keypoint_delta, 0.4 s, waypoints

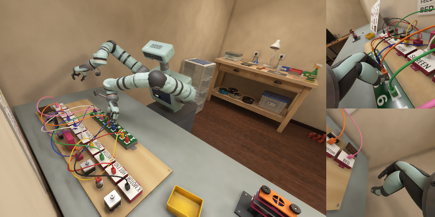R -501 384 902, -37 90 21, -88 -28 -38, 18, tips 12 18 105, 13 60 105, 6 37 62. L -231 504 645, -25 91 -33, -76 3 65, 3, tips 15 -28 104, 14 -49 105, 6 -38 53. Base. Camera 565, 6 51 86, 99 -12 0

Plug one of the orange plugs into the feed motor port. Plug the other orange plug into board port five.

R500500500500500500500500500t500500500m500500500 L497521496509503505502503511t502468483i507532480m500500500 B500500500
